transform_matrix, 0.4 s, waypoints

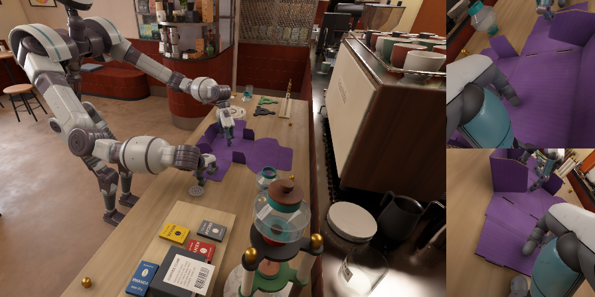R 868 -272 2, 11 10 -99, 18 98 12, 21, tips 24 29 133, 25 87 135, 9 54 93. L 858 34 23, 1 0 -100, -64 77 -1, 43, tips 21 -14 153, 21 -102 155, 8 -54 91. Base. Camera 1146 -990 693, -23 79 -57, 96 29 1
right matrix: -0.978 0.178 0.114 0.868 0.189 0.976 0.104 -0.272 -0.093 0.123 -0.988 0.002; gripper: 0.021; thumb: 0.024 0.029 0.133; index: 0.025 0.087 0.135; middle: 0.009 0.054 0.093
left matrix: -0.767 -0.642 0.014 0.858 -0.642 0.767 0.001 0.034 -0.011 -0.008 -1.000 0.023; gripper: 0.043; thumb: 0.021 -0.014 0.153; index: 0.021 -0.102 0.155; middle: 0.008 -0.054 0.091
base: 0.000 0.000 0.000

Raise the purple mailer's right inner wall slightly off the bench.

right matrix: -0.978 0.179 0.109 0.871 0.190 0.977 0.101 -0.255 -0.088 0.120 -0.989 -0.003; thumb: 0.024 0.029 0.134; index: 0.025 0.088 0.135
left matrix: -0.768 -0.640 0.003 0.856 -0.640 0.768 0.005 0.036 -0.006 0.002 -1.000 -0.005; gripper: 0.047; thumb: 0.022 -0.012 0.153; index: 0.022 -0.104 0.155
